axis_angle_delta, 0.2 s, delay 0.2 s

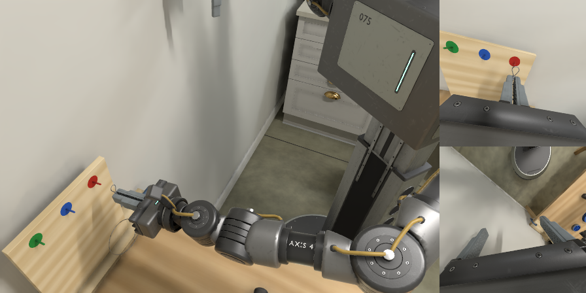R 390 -355 501, 0 0 -100, 0 100 0, 110. L 742 -37 265, 60 -78 -18, -79 -61 0, 4. Camera 748 457 869, -31 -63 -71, -90 44 0

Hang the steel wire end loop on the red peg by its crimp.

right position: 0.0 0.0 0.0
left position: 0.6 -0.8 -0.2; gripper: 0.0
